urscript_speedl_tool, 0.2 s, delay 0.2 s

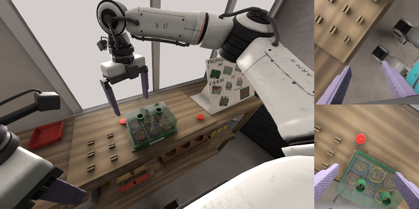R -97 270 315, 0 100 -1, 68 0 73, 126. L -205 295 50, 0 100 0, 94 0 -33, 70. Base. Camera 1245, 0 66 75, 100 0 0

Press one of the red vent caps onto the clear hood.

speedl(in_tool([0.141, -0.030, 0.127, 0.00, -0.01, -0.77]), a=5) # right
rq_move(143) # right
speedl(in_tool([0.000, 0.000, 0.000, 0.00, 0.00, 0.00]), a=5) # left
rq_move(115) # left
set_base([0.000, 0.000, 0.00])
